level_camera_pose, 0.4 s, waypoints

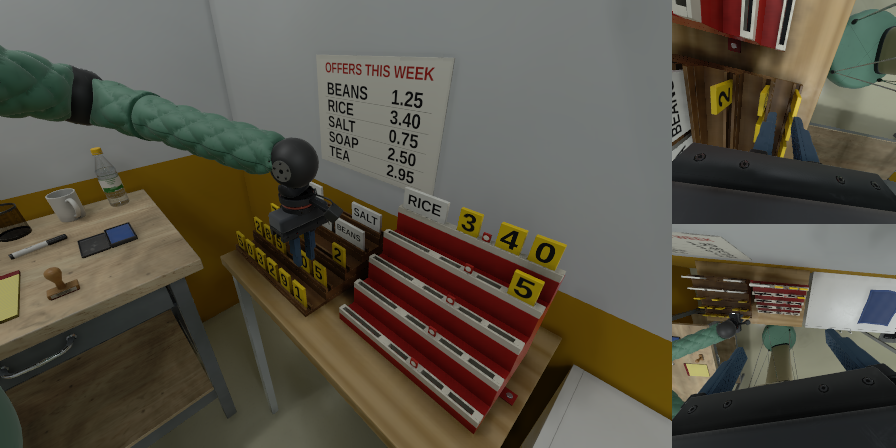R 211 -204 403, 0 100 0, 86 0 -51, 110. L -80 395 507, 0 100 0, -75 0 -66, 22. Camera 474, -1 53 85, 100 3 0
R553449351500600500586500449110 L480599377500600500425500434022

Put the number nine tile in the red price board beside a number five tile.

R552449351 L467608383500600500425500434022
